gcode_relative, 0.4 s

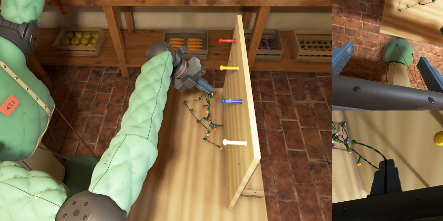R 797 96 1134, 73 1 -68, 67 16 72, 1. L 656 345 1377, 0 0 -100, 0 -100 0, 110. Camera 745 -472 1777, -10 59 -80, 99 10 -6

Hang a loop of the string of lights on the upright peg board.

T1 G91 G1 X-29.3 Y-50.3 Z61.9 A3.3 B14.1 C-5.0 S0.0
T2 G91 G1 X0.1 Y-0.3 Z0.1
